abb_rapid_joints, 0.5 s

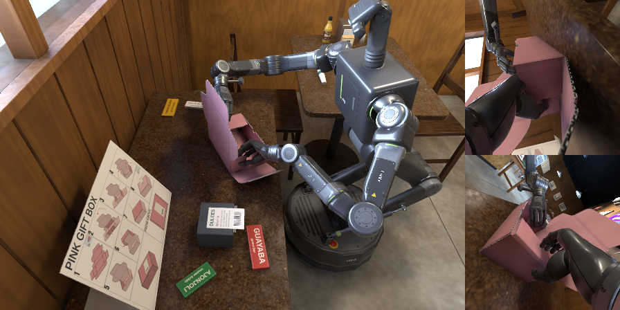R joints 68 40 -48 79 117 -70 -87, 578 -126 86, 28 46 -84, -26 88 40, 52, tips 15 14 124, 21 80 125, 4 81 125, -12 80 121, -27 82 109. L joints 52 47 -59 123 25 -42 -28, 536 90 44, 84 3 -53, -6 100 -4, 0, tips 15 -40 123, 21 -53 125, 3 -51 125, -13 -49 121, -28 -50 110. Torso joints 172. Base. Camera 690 922 899, -10 -71 -70, -99 15 0
T_ROB_R: MoveAbsJ [68.3,39.8,-47.7,78.6,117.4,-69.8,-87.4], vmax, fine, tool0;
T_ROB_R: g_MoveTo 51.8;
T_ROB_R: Set_thumb [14.9,13.6,124.2];
T_ROB_R: Set_index [21.1,80.3,125.2];
T_ROB_R: Set_middle [4.0,80.6,125.2];
T_ROB_R: Set_ring [-12.1,79.9,121.3];
T_ROB_R: Set_little [-27.3,81.6,108.9];
T_ROB_L: MoveAbsJ [52.4,47.4,-58.7,123.2,24.7,-41.9,-28.4], vmax, fine, tool0;
T_ROB_L: g_MoveTo 0.0;
T_ROB_L: Set_thumb [15.4,-40.5,123.4];
T_ROB_L: Set_index [20.9,-53.2,124.9];
T_ROB_L: Set_middle [2.8,-50.6,124.8];
T_ROB_L: Set_ring [-13.1,-49.0,121.4];
T_ROB_L: Set_little [-27.8,-49.7,109.5];
Set_torso [172.1];
Set_base [0.0,0.0,0.0];

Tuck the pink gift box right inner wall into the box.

T_ROB_R: MoveAbsJ [67.0,43.1,-51.6,86.3,109.3,-61.5,-88.3], vmax, fine, tool0;
T_ROB_R: g_MoveTo 20.7;
T_ROB_R: Set_thumb [16.5,31.9,122.2];
T_ROB_R: Set_index [21.1,65.9,124.2];
T_ROB_R: Set_middle [4.1,71.2,124.5];
T_ROB_R: Set_ring [-12.0,69.1,121.4];
T_ROB_R: Set_little [-27.2,70.8,108.9];
T_ROB_L: MoveAbsJ [51.0,47.6,-58.7,122.9,22.3,-40.3,-28.7], vmax, fine, tool0;
T_ROB_L: Set_thumb [17.6,-74.7,104.6];
T_ROB_L: Set_index [19.5,-30.3,112.3];
T_ROB_L: Set_middle [5.0,-39.5,117.9];
T_ROB_L: Set_ring [-11.3,-41.9,117.7];
T_ROB_L: Set_little [-27.7,-49.6,109.5];
Set_base [-0.1,0.1,0.0];
